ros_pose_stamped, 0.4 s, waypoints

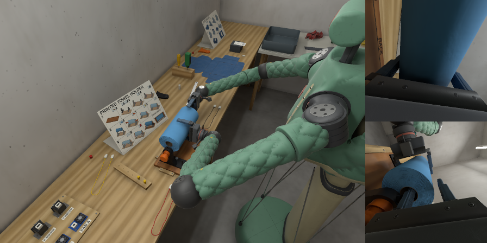R 715 -13 197, 1 100 0, 0 0 100, 56. L 718 116 158, 100 1 0, 0 0 100, 110. Base. Camera 272 1005 1098, 32 -67 -67, -90 -43 -1
right_pose: {position: {x: 0.7147, y: -0.0127, z: 0.1967}, orientation: {x: 0.001, y: 0.708, z: 0.706, w: 0.003}}
right_gripper: {position: 0.0563}
left_pose: {position: {x: 0.7177, y: 0.1155, z: 0.1577}, orientation: {x: 0.497, y: 0.503, z: 0.502, w: 0.498}}
left_gripper: {position: 0.1100}
base: {forward: 0.0000, left: 0.0000, turn_left: 0.000}

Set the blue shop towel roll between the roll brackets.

right_pose: {position: {x: 0.7144, y: -0.0344, z: 0.2025}, orientation: {x: 0.001, y: 0.814, z: 0.580, w: 0.001}}
left_pose: {position: {x: 0.7177, y: 0.1150, z: 0.1583}, orientation: {x: 0.497, y: 0.503, z: 0.502, w: 0.498}}
